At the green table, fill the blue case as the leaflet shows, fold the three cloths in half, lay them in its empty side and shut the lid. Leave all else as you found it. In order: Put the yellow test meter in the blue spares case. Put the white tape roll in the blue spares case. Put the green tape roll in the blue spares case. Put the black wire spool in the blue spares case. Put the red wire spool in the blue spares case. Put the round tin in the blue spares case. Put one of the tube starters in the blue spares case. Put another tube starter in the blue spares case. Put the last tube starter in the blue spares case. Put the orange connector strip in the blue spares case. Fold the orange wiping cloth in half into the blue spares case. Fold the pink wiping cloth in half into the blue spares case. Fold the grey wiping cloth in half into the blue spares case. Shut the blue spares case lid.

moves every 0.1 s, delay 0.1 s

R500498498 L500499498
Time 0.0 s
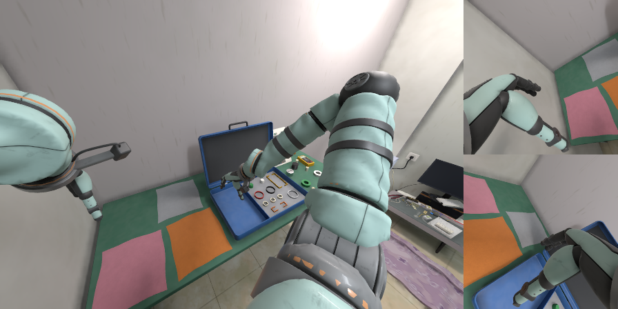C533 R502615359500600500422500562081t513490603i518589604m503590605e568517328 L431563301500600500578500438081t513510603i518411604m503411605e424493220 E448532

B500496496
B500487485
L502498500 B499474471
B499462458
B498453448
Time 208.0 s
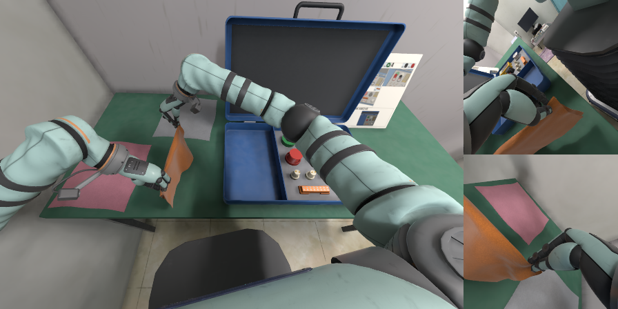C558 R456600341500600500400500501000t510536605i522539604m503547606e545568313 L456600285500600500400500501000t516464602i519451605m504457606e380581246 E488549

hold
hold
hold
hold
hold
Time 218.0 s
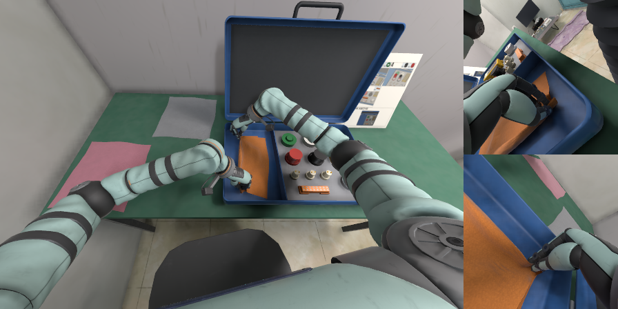C558 R511631353500600500400500501000t510536605i522539604m503547606e582587301 L511630297500600500400500501000t516464602i519451605m504457606e420595273 E488549

L498500499
hold
hold
hold
Rt504514495i495495497m501497498
Rt503498499i497505500m500504499
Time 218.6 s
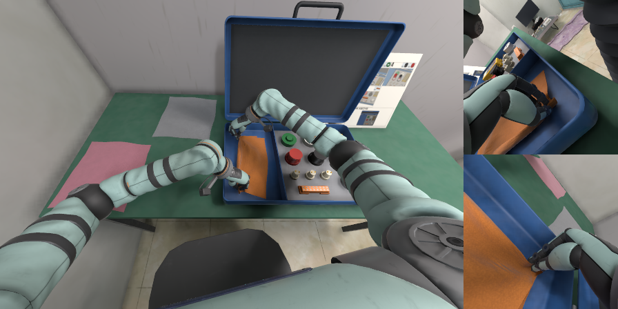C558 R511631353500600500400500501000t510537605i521540605m503547606e582587301 L510631297500600500400500501000t516464602i519451605m504457606e420596272 E488549

Rt503488500i498514501m500508500
Rt504485499i499516500m500508499
Rt503486499i498514499m500506500
R499499499t500493499i499506500
Rt500498500i499500500m500500501
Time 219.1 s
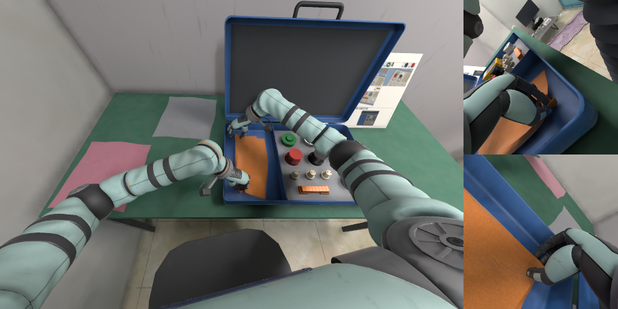C558 R511631353500600500400500501022t513522604i518558605m503556605e582587301 L510631297500600500400500501000t516464602i519451605m504457606e420596272 E488549

hold
R500496499
R500494499
R501493499
R503492499
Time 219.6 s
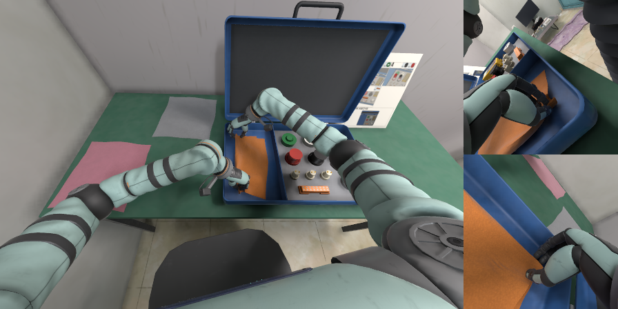C558 R511630353500600500400500500020t513523604i517556605m503555606e582586301 L510631297500600500400500501000t516464602i519451605m504457606e420596272 E488549

R507492498
R511494498
R516496497
R520497497500501500500
R520498497
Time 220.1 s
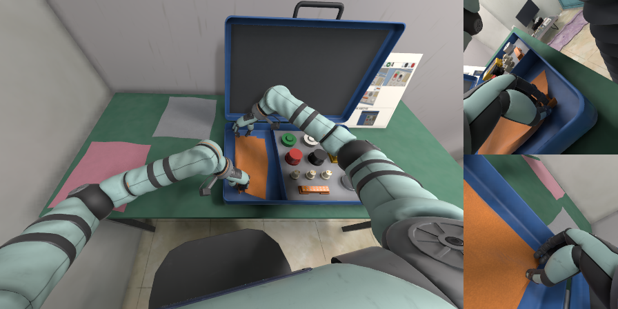C558 R518627353500600500400500501020t513523604i517556605m503555606e588585299 L510631297500600500400500501000t516464602i519451605m504457606e420596272 E488549

R519499496
R516501496
R512502498
R508503499
R504504499
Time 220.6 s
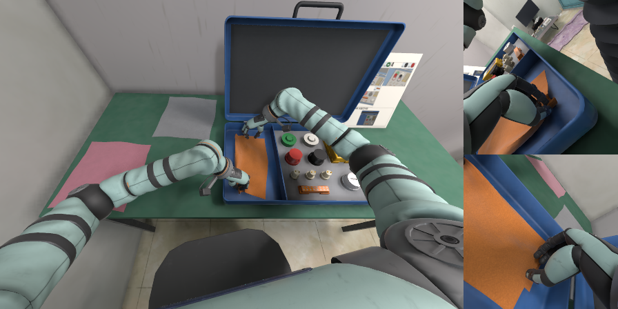C558 R526629352500600500400500501020t513523604i517556605m503555606e593585296 L510631297500600500400500501000t516464602i519451605m504457606e420596272 E488549

R501503498
R499502498
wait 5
R499498499
hold
hold
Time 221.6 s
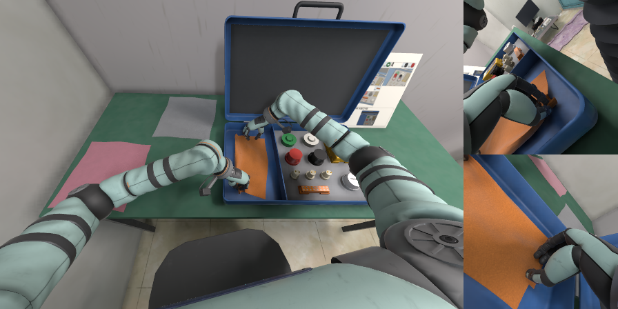C558 R527631352500600500400500501020t513523604i517556605m503555606e593586296 L510631297500600500400500501000t516464602i519451605m504457606e420596272 E488549

hold
R499499498
R499500498
R499501498
R500502498
R500502498
R500501498
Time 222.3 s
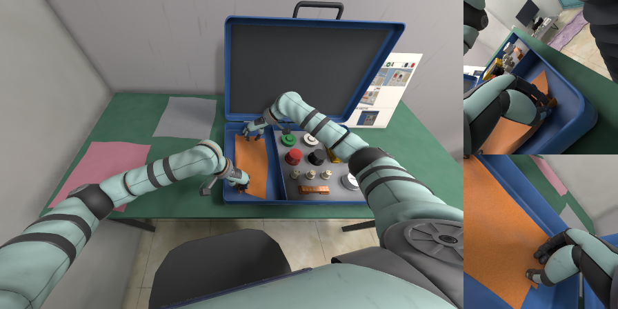C558 R527632351500600500400500501020t513523604i517556605m503555606e593587295 L510631297500600500400500501000t516464602i519451605m504457606e420596272 E488549

R500501498500499500500
R500502498
R499498499500500500500m500501500
Rt500501500
hold
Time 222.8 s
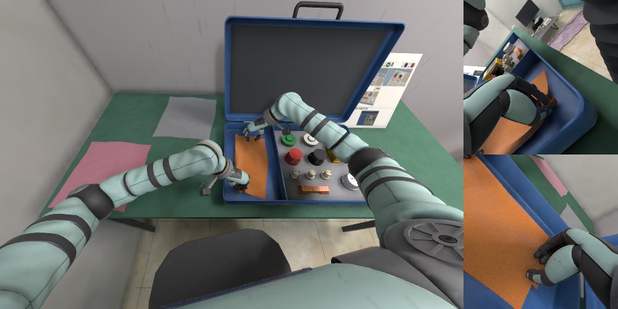C558 R527632351500600500400500501020t513523604i517555605m503555605e593587295 L510631297500600500400500501000t516464602i519451605m504457606e420596272 E488549

hold
Rm501501500
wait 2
R499499499
R497500499t499500500
R495500500
R494499500m499500500
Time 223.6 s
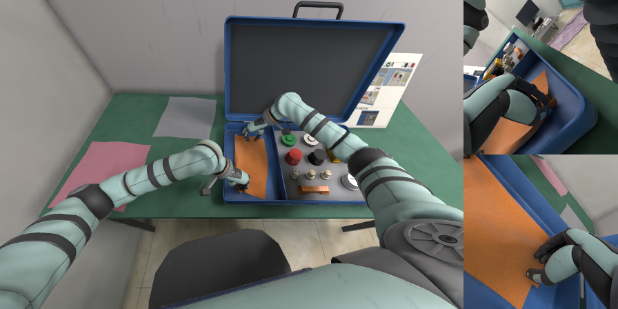C558 R526632351500600500400500501020t513523604i517555605m504556605e592587296 L510631297500600500400500501000t516464602i519451605m504457606e420596272 E488549

R493500499t500499500
R493500499
R493500499
R493500500
R494500500t501501501m500501501
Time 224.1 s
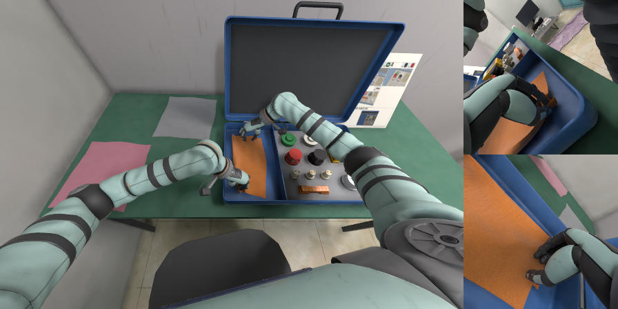C558 R522632352500600500400500501021t512522604i517555605m503555605e590587297 L510631297500600500400500501000t516464602i519451605m504457606e420596273 E488549

R493500500i501501501
R493500499
R493500499
R495500499t500502500
R496500499t500502499i499500499
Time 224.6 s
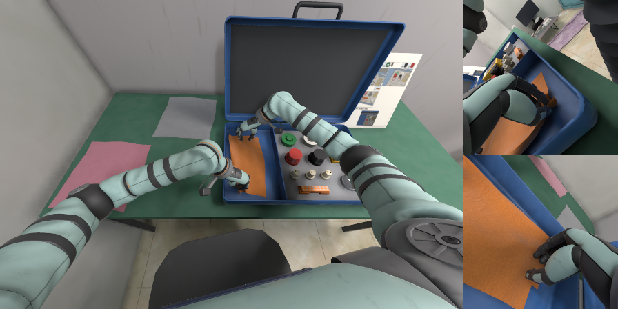C558 R519632352500600500400500501021t513522605i518556606m503556605e588587298 L510631297500600500400500501000t516464602i519451605m504457606e420596272 E488549

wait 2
R499500499
Rm501501500
hold
R500500499t501500500
R501500499
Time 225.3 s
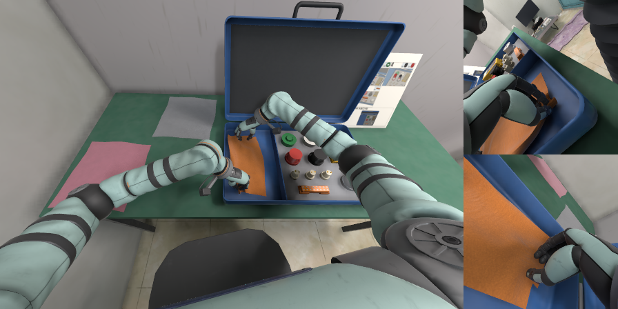C558 R519632352500600500400500501019t513524604i517556605m504556605e588587298 L510631297500600500400500501000t516464602i519451605m504457606e420596272 E488549

R503500499
R506500499t500499500m499500501
R507500499
R508500498t500498500
R508500498
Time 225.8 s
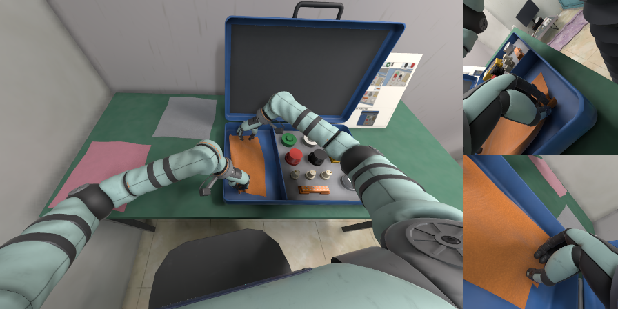C558 R521632352499600500400499501020t513524604i517556605m503556606e590587297 L510631297500600500400500501000t516464602i519451605m504457606e420596272 E488549

R508500499
R508500499
R508500499
R507500499
R506500499t500499501
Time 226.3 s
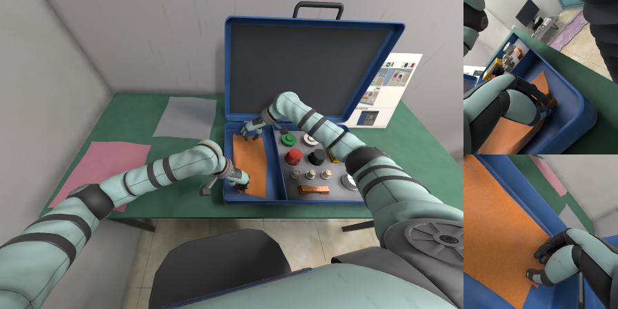C558 R525632352499600500400499501020t513523604i517556605m503556606e592587296 L510631297500600500400500501000t516464602i519451605m504457606e420596272 E488549

R504500499m500499500
hold
Rt499499500
Rm501500499
hold
R500499499t499495500i500504500m501504499
R500497499t499494500m500505500
R501495498t499494500
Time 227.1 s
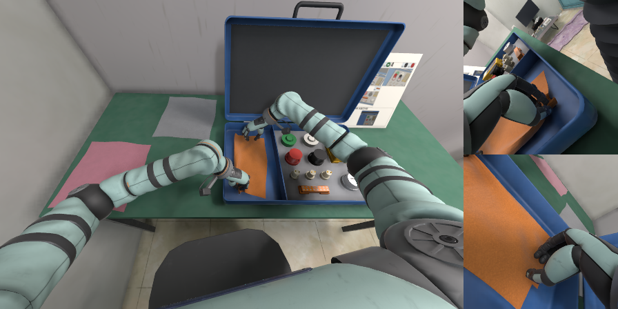C558 R526632352500600500400500501023t513521604i517557605m504557604e593587296 L510631297500600500400500501000t516464602i519451605m504457606e420596272 E488549

R501493498t500496500
R503493498500500501500t501500500
R507495498500500503500
R509498497500500504500t500502500
R510498497500500505500
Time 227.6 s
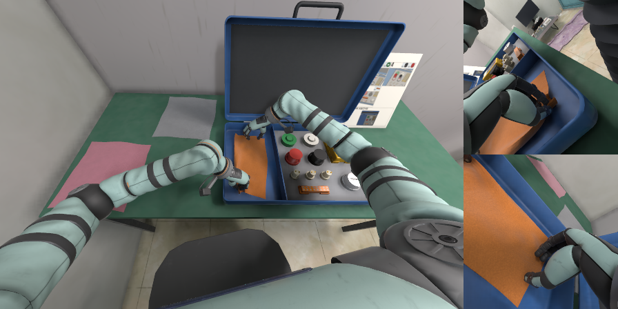C558 R529630351497600500400497501029t513518604i517560605m504560605e596586294 L510631297500600500400500501000t516464602i519451605m504457606e420596272 E488549

R510499497500500505500t500501500
R508499498500500504500
R505499498500500502500
hold
hold
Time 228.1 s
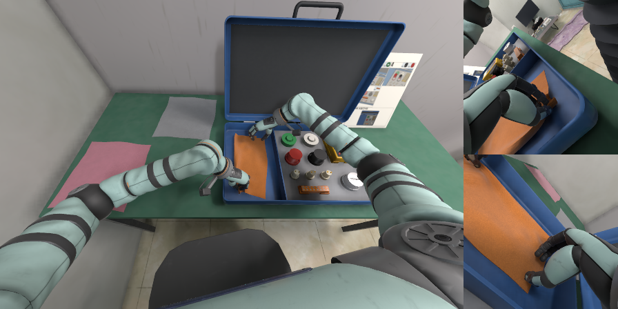C558 R533630351490599500401490501028t513519604i517560605m504560605e598587291 L510631297500600500400500501000t516464602i519451605m504457606e420596272 E488549

hold
R500499499
R502499500500500501500
R502500501
R502500501
R501500501
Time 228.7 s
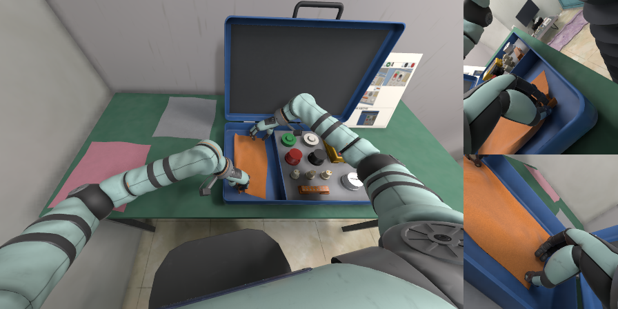C558 R534631351489599500401489501028t513519604i517560605m504560605e598588291 L510631297500600500400500501000t516464602i519451605m504457606e420596272 E488549

R500501500
R500502499
R500501499
R500501499
R499498499
